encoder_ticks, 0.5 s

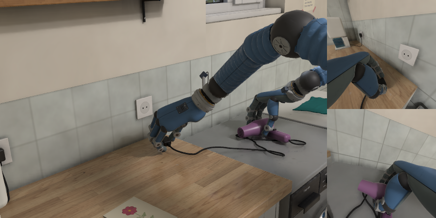R joints 98 39 61 89 -137 -43 103, 888 -251 898, 23 22 -95, 94 -30 16, 72, tips 27 23 198, 36 121 200, 7 121 200, -22 122 194. L joints 110 1 26 59 -90 -48 143, 1000 217 959, 47 -15 -87, -37 -93 -3, 30, tips 27 -49 197, 37 -106 199, 7 -102 199, -22 -99 194. Torso joints 276. Camera 60 1062 1493, 71 -63 -31, -68 -73 -5
3160,2487,2745,3057,486,1554,3216,72,27,23,198,36,121,200,7,121,200,-22,122,194,3301,2058,2339,2722,1021,1497,3678,30,27,-49,197,37,-106,199,7,-102,199,-22,-99,194,276

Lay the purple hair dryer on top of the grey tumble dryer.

3161,2484,2745,3055,490,1553,3214,57,27,58,191,37,102,197,7,112,198,-22,118,193,3301,2058,2339,2722,1021,1498,3679,15,30,-78,188,37,-88,194,7,-91,195,-22,-99,194,276
